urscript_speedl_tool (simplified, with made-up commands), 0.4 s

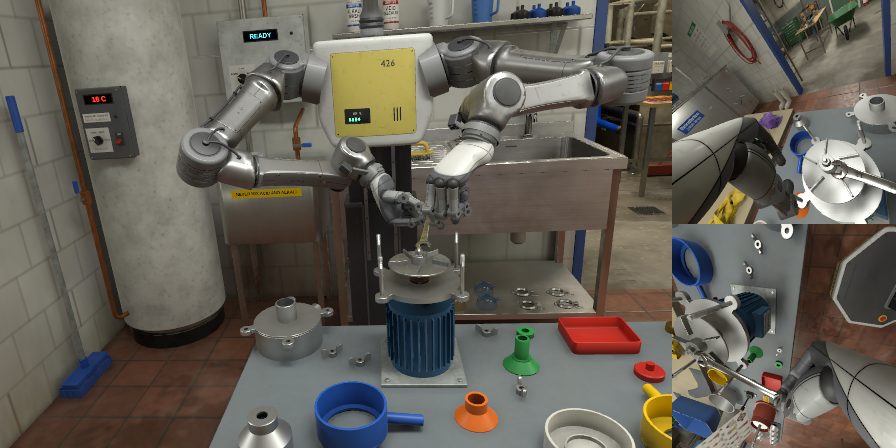R 175 340 1023, 82 2 -58, 1 100 4, 0, tips 18 46 133, 18 57 134, 7 49 68, -11 47 60. L 177 296 819, 0 100 0, 77 0 64, 11, tips 17 -32 123, 18 -70 124, 7 -47 80, -11 -43 72. Base. Camera 602, -2 32 95, 100 7 0

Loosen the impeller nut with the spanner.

right: speedl(in_tool([-0.003, -0.010, -0.002, 0.00, 0.00, 0.00]), a=5)
right: rq_move(255)
right: set_thumb([0.000, -0.002, 0.001])
right: set_index([-0.002, 0.001, 0.001])
right: set_middle([0.000, 0.000, 0.000])
right: set_ring([0.000, 0.000, 0.000])
left: speedl(in_tool([0.000, 0.000, 0.000, 0.00, 0.00, 0.00]), a=5)
left: rq_move(228)
left: set_thumb([0.000, 0.000, 0.000])
left: set_index([0.000, 0.000, 0.000])
left: set_middle([0.000, 0.000, 0.000])
left: set_ring([0.000, 0.000, 0.000])
set_base([0.000, 0.000, 0.000])
